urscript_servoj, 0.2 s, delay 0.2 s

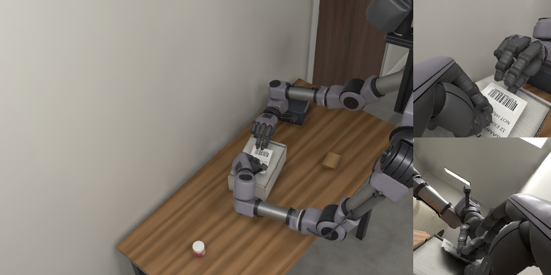R joints 42 -2 37 92 -94 -101, 546 24 123, -7 84 -54, -5 54 84, 42, tips 15 16 125, 23 73 125, 5 73 125, -11 40 66, -27 38 59. L joints 19 9 66 -110 69 149, 541 84 104, -21 -69 -69, -90 42 -15, 0, tips 14 -39 123, 21 -49 125, 5 -47 123, -12 -42 61, -27 -39 55. Torso joints 522. Base. Camera -19 1218 1702, 37 -55 -75, -87 -48 -8
servoj([0.7367, -0.0420, 0.6428, 1.6005, -1.6354, -1.7569]) # right
rq_move(143) # right
set_thumb([0.015, 0.016, 0.125]) # right
set_index([0.023, 0.073, 0.125]) # right
set_middle([0.005, 0.073, 0.125]) # right
set_ring([-0.011, 0.040, 0.066]) # right
set_little([-0.027, 0.038, 0.059]) # right
servoj([0.3391, 0.1539, 1.1436, -1.9134, 1.2031, 2.5946]) # left
rq_move(255) # left
set_thumb([0.014, -0.039, 0.123]) # left
set_index([0.021, -0.049, 0.125]) # left
set_middle([0.005, -0.047, 0.123]) # left
set_ring([-0.012, -0.042, 0.061]) # left
set_little([-0.027, -0.039, 0.055]) # left
set_torso([0.522])
set_base([0.000, 0.000, 0.0000])

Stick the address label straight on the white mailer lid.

servoj([0.7248, 0.0381, 0.6831, 1.6526, -1.6965, -1.7258]) # right
rq_move(132) # right
set_thumb([0.013, 0.012, 0.125]) # right
set_index([0.023, 0.074, 0.125]) # right
set_ring([-0.012, 0.040, 0.065]) # right
servoj([0.3327, 0.1528, 1.1383, -1.9159, 1.1999, 2.5887]) # left
set_thumb([0.015, -0.042, 0.122]) # left
set_index([0.021, -0.051, 0.125]) # left
set_middle([0.005, -0.050, 0.125]) # left
set_little([-0.028, -0.039, 0.054]) # left
set_base([0.000, 0.000, -0.0001])
